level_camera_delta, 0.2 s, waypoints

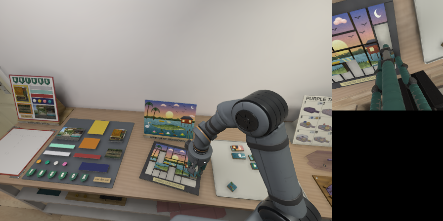R 144 733 354, 0 100 0, 97 0 25, 40. Base. Camera 777, 0 67 74, 100 0 0

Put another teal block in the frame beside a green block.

R500506500500500500496 B500500500
